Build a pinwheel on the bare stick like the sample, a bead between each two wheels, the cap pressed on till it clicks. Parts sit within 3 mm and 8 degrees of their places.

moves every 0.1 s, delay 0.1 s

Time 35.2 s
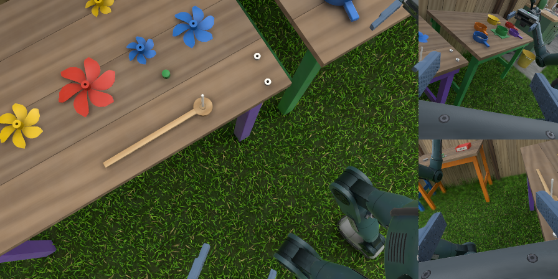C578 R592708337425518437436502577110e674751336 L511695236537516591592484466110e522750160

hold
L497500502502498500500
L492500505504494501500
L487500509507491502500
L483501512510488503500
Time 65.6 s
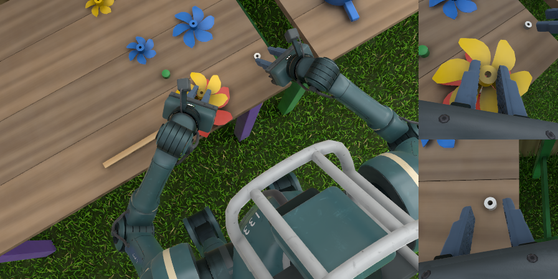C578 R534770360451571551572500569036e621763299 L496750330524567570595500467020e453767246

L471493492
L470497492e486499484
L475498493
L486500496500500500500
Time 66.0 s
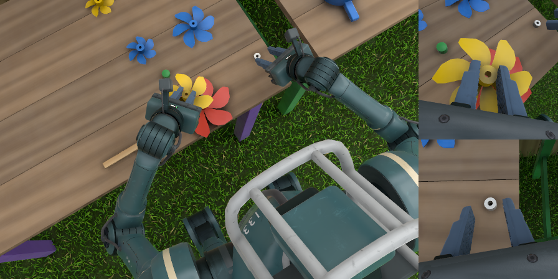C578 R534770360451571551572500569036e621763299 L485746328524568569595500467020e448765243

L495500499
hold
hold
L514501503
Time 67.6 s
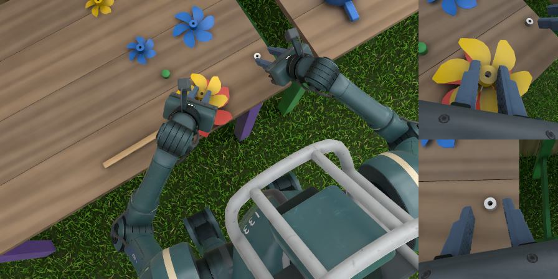C578 R534770360451571551572500569036e621763299 L496752330524568570595500467020e453767245

L500514500e503506490
L499528500e503510480
L499532500
L500527500
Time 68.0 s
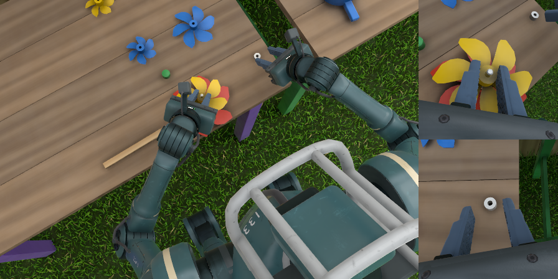C578 R534770360451571551572500569036e621763299 L496759330524568570595500467020e454769241

L500518500
L500508500
L500503500
hold
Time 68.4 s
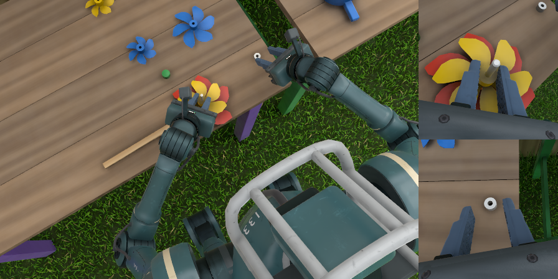C578 R534770360451571551572500569036e621763299 L496765331524567570594500467020e454771235

hold
R495507506 L500502500
R490514511 L500501500499500500519
R489517511 L500500500
R492515508
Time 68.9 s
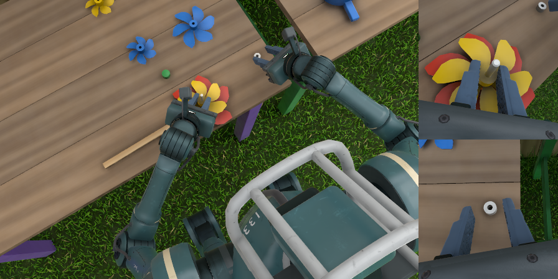C578 R532773363451571551572500569036e619764300 L496765331524567570594500467021e454771235

R496510505
R499505502501500500464
R500502499
R500501499
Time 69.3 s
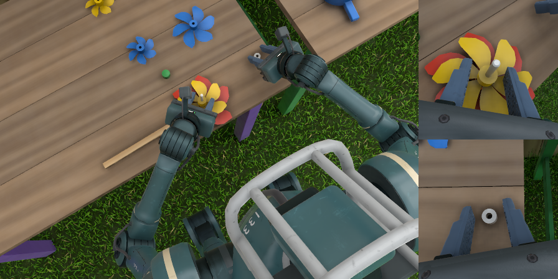C578 R530778365451571551572500569036e617765300 L496765331524568570594500467039e454771236

R500501500
hold
hold
hold
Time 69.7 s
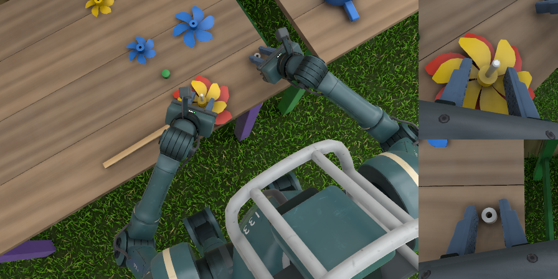C578 R530778365451571551572500569023e617765299 L496765331524568570594500467039e454771236

hold
hold
R499488498 L500488500
R497475497500499500500 L500475500
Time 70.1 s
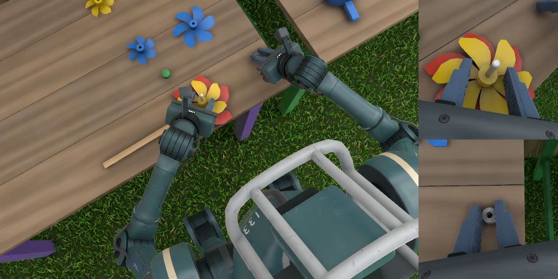C578 R530778365451571551572500569017e617765299 L496765331524568570594500467039e454771236

R495463496499496500500e492492516 L498463502500499500500
R493456493499492500500e492489521 L494459505500498500500
R488454486500489500500e489488523 L481471515500496500500
R482458478500489500500 L467491525500493500500
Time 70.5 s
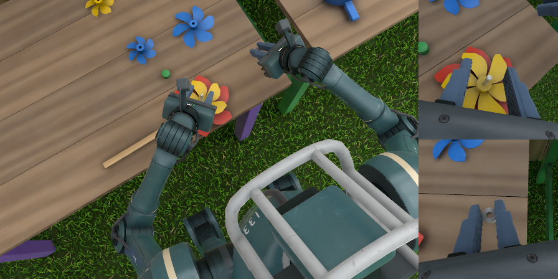C578 R528764363448571548568500574017e615762306 L495751331523568570595500469039e453767245

R474469469500489500500 L460507529500492500500e494495502
R469480463500489500500 L459514529501493500500
R466489460500489500500 L459517530501493500500
R465495460500489500500 L459518530501492500500
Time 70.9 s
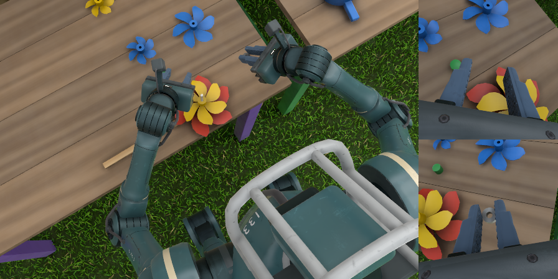C578 R518750350441571539555500584017e607759313 L479751343516568572598500478039e450764248

R466498460500489500500 L461519529501492500500
R468500461500489500500 L461520529501492500500
R474501468499491500500 L463523529500492500500
R482501477499494500500 L468525527500493500500
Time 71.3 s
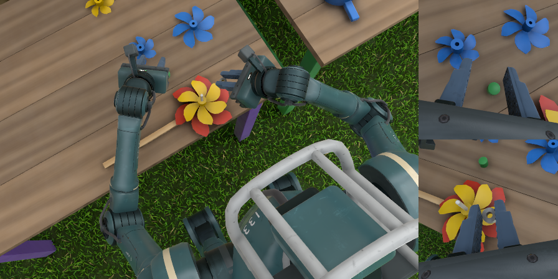C578 R504749333436571529541499591017e595760314 L463759356508567574599500489039e448761250

R490501488500497500500 L478524521501495500500e506500507
L488521514
L496513507
hold
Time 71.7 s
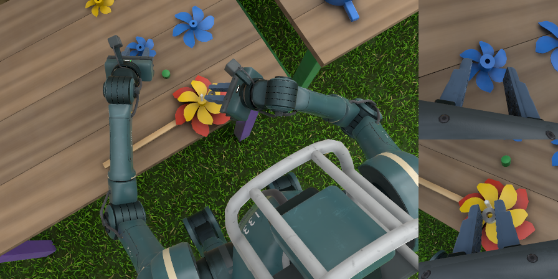C578 R499749327434571525535500594017e591760314 L453768365503567574600499496039e449761253

L500500500
hold
hold
R494501502
R488502503
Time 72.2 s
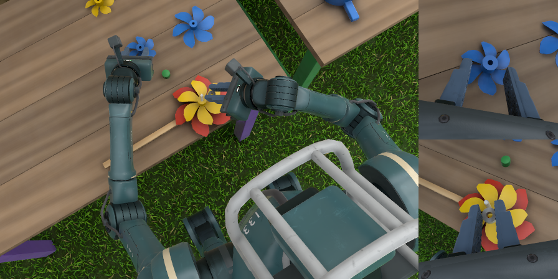C578 R499749327434571525535500594017e591760314 L452769366503567574600500496039e450761253

R487503503e489501498
R490504502
R493505501
R496505500
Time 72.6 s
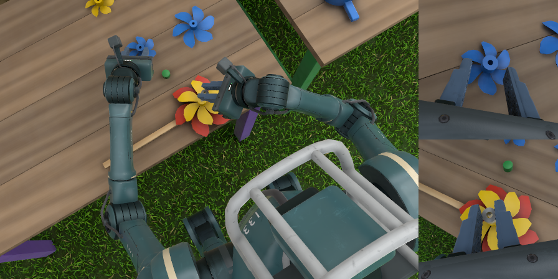C578 R494750328434571525535500593017e587760313 L452769366503567574600500496039e450760253

R498505501
R499505501
R499505500
R500505499
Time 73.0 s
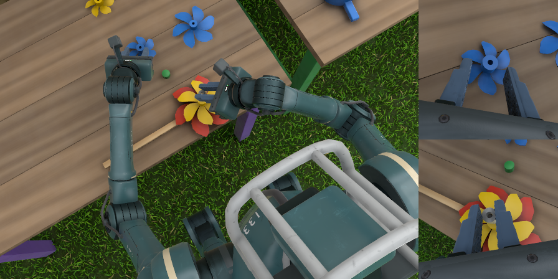C578 R493752329434571525535500593017e587761313 L452770366503567574600500496039e450760253

R500504500
hold
hold
hold
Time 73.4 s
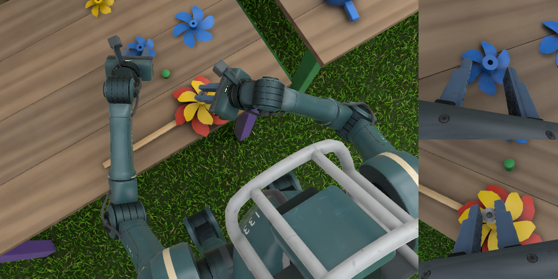C578 R493754329434571525536500593017e588761312 L452770366503567574600500496039e450760253

R500508500
R500516500
R500519500
R500517500
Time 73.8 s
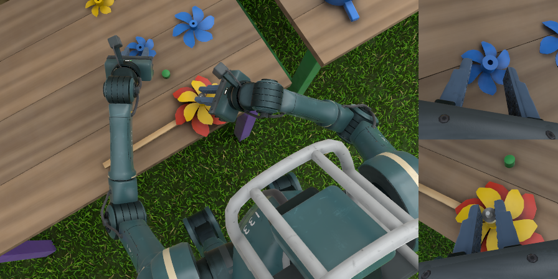C578 R493758328434571525535500594017e589763311 L452770366503567574600500496039e450760253

R501512500
R501506500
R500502500500499500500
hold
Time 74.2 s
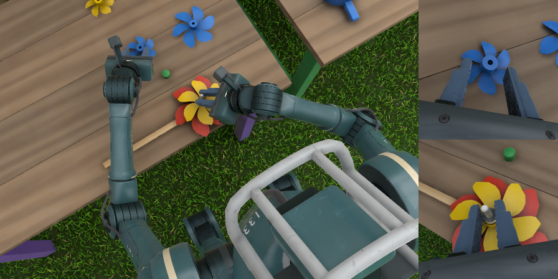C578 R493762329434571525535500594017e592764309 L452769366503567574600500496039e450760253

R500501500500500500500
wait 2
R500500500500500500523 L502505508
L503510515
L503513515
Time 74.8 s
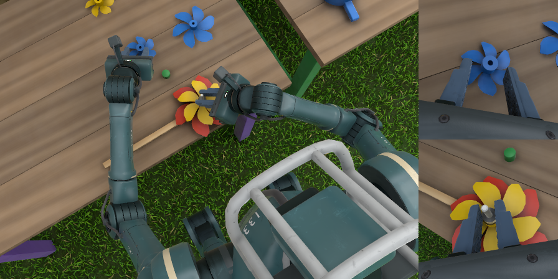C578 R493762328434571525535500594017e592764309 L453770367503567574600500496039e450760254

L501512511
L501509506
L500505502500499500474
L500503500
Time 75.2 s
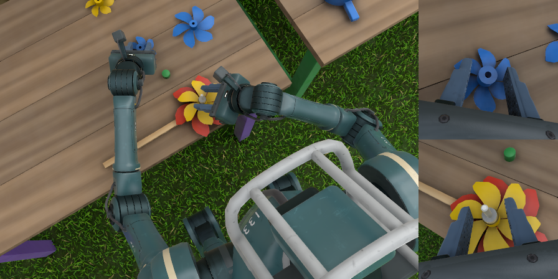C578 R493762329434571525535500594040e592764309 L454775372503567574600500496039e452759257

L500502500500500500500
hold
hold
hold
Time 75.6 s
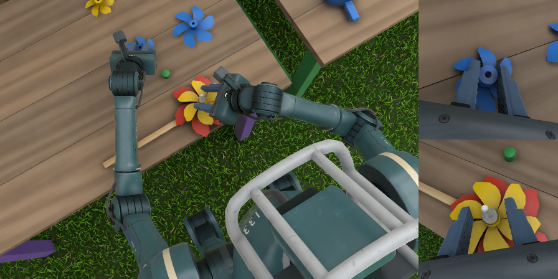C578 R493762329434571525535500594040e592764309 L454776372503567574600500496021e452759257

hold
R504487498 L501489498500500500504
R509474498 L502476497
R513461503 L504461496500503500500
R514455511e490483520 L506454493500506500500
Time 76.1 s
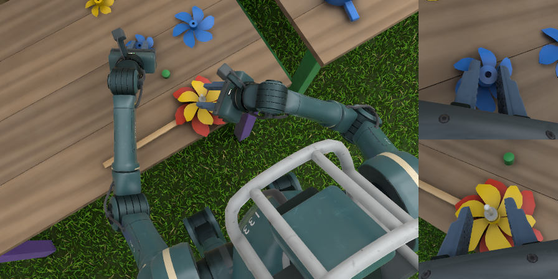C578 R495755328434571525535500594040e591763311 L454769371503567574600500496021e452759258

R511455524e489479522 L511452486500508500500
R507461535 L517458478500508500500
R505466543 L523469469500508500500e496503492
R504470544 L528479463500508500500
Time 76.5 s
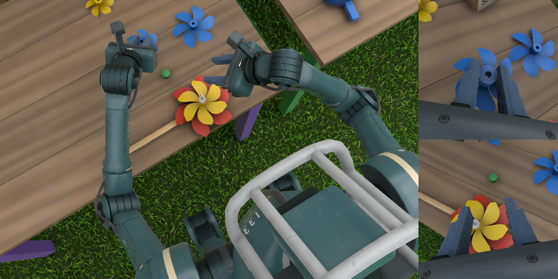C578 R499737339434571525535500594040e588754320 L459750363511567574599500485021e447755259

R503476537 L531488459500507500500
R502482527 L532494457499508500500
R502490514 L532499457499508500500
R501497505 L530501459499507499500e503514480
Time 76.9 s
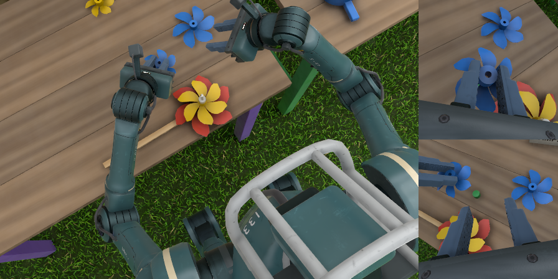C578 R501727353434571524535500594040e586745327 L472746346518567572597501475021e446759252

L525502467500506499500
L518502477500505500500
L510502487
hold
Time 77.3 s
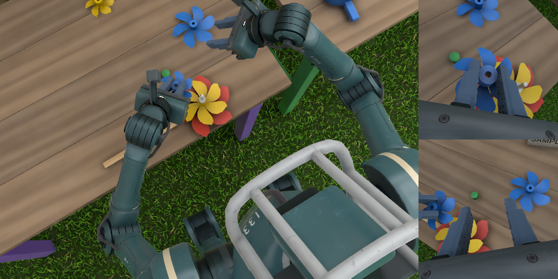C578 R501727354434571525535500594040e586744327 L481746333524567571595501467021e446763244

L501500500
hold
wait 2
L514500498
L527501495
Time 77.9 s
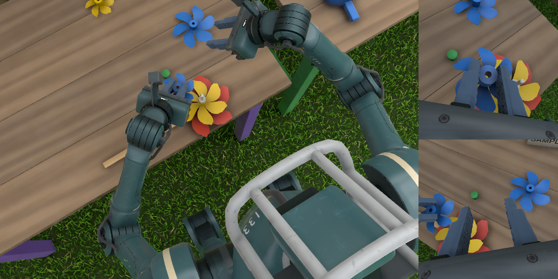C578 R501727354434571525535500594040e586744327 L482747332524567570595500467021e446764244

L531503494
L527505496
L516505498
L507505500
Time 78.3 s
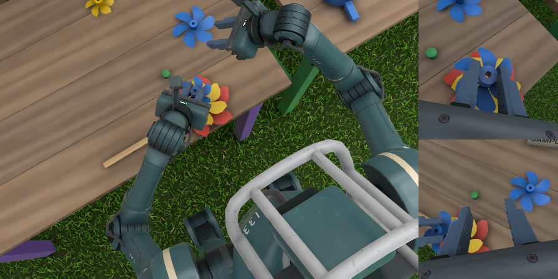C578 R501727354434571525535500594040e586744327 L493747330524567571595500467021e451766246

L502505500
L502505501
L502505501
L502505501
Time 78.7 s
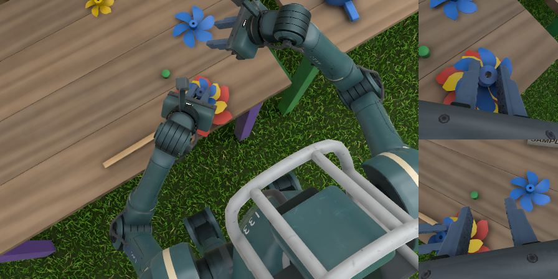C578 R501727354434571525535500594040e586744327 L495749330524567571595500467021e452766246

L501505500
L500505500
L500505500499500500500
hold
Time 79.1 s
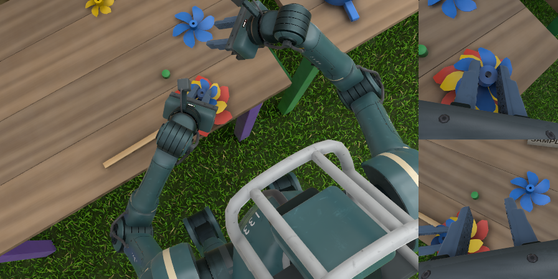C578 R501727354434571525535500594040e586744327 L496751331524567571594500467021e453767244

L500500500
hold
L500502500
L500511500e504505492
L500519500
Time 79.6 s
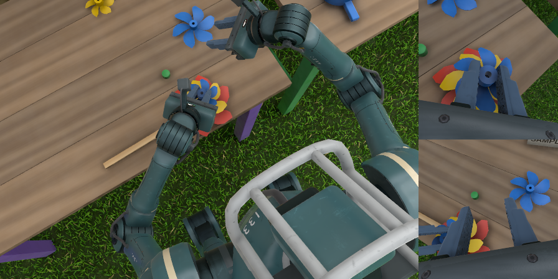C578 R501727354434571525535500594040e586744327 L496752331524567570595500467021e453767244

L500516500
L500508500
L500503500
hold
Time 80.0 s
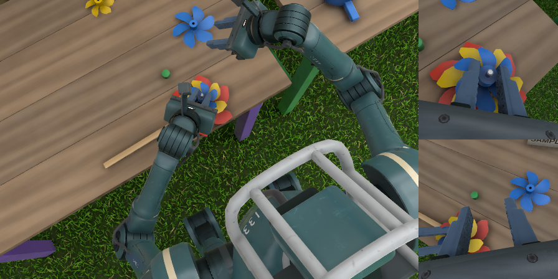C578 R501727354434571525535500594040e586744327 L496758331524567570594500467021e454769240

hold
L500501500499500500519
L500499499
L499489496500500500500
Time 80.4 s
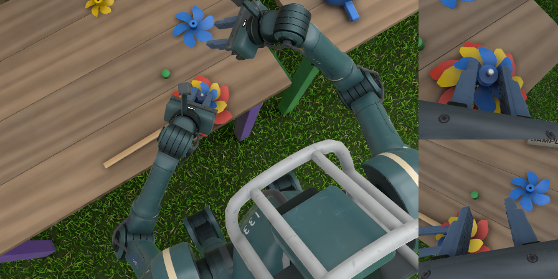C578 R501727354434571525535500594040e586744327 L496758331524567570595500467029e454769240

L496479491
L487473486500502500500
L478473483500505500500
L467487487500509500500e476491486
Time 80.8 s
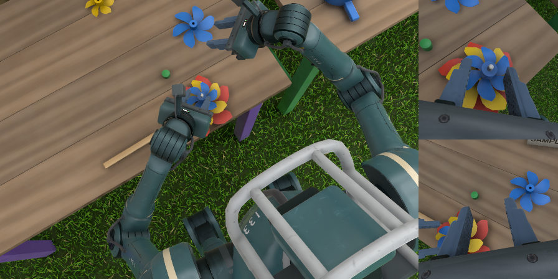C578 R501727354434571525535500594040e586744327 L492749326526567570594500465040e451767242

L460505495500512500500e476493476
L461517510499514500500e481493483
L467521524499514500500
L474521534500514500500
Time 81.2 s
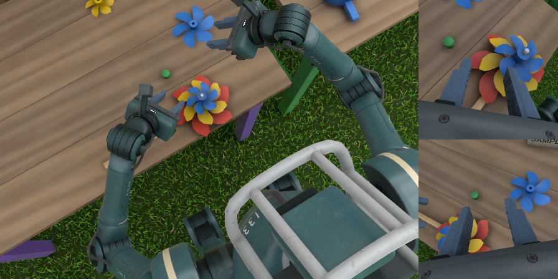C578 R501727354434571525535500594040e586744327 L476752327538568563586500449040e441764235

L479521537500513500500
L485524538500513500500
L489527536500512500500
L495526526500508500500
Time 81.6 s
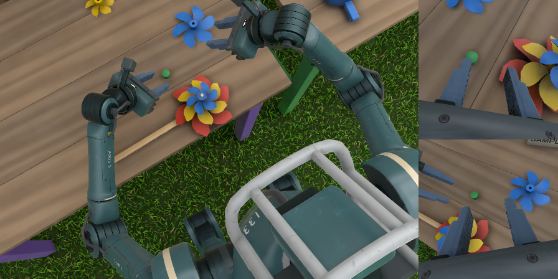C578 R501727354434571525535500594040e586744327 L468762343549569553574499433040e439759243

L500523515500504501500
L502513506
L501505502
L500501500500500500500
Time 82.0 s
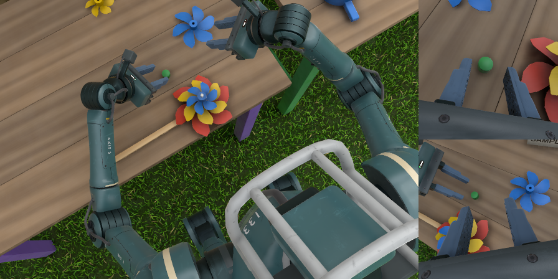C578 R501727354434571525535500594040e586744327 L468769349552569550570500428040e441757249

hold
hold
L505506506e507503505
L510513511
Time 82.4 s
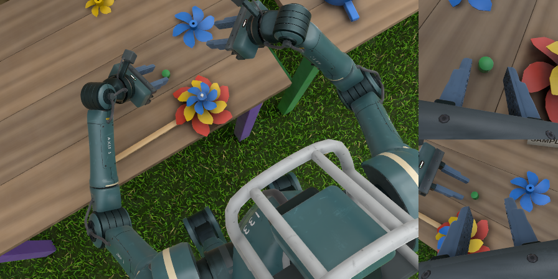C578 R501727354434571525535500594040e586744327 L468770349552569550570500428040e441758249

L511516511
L507515508
L504510504
L502506502500500500460
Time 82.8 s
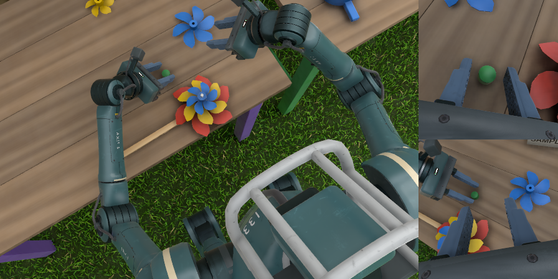C578 R501727354434571525535500594040e586744327 L472776353552569550570500428040e445759251

hold
L500502500
hold
hold
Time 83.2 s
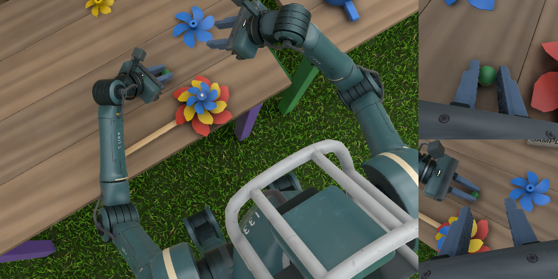C578 R501727354434571525535500594040e586744327 L472777353552569550570500428021e446759252

hold
hold
L501488499
L502474498500499500500
L502459497500494500500e495495503
